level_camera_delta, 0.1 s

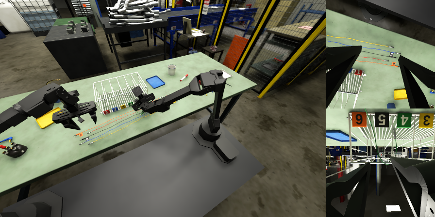R -158 520 560, -43 36 83, -81 24 -53, 36. L -360 446 292, -1 100 -2, -87 -2 -49, 66. Camera 654, 0 75 66, 100 0 0

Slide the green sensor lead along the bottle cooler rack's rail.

R493504510502500500501 L500500500500500500500
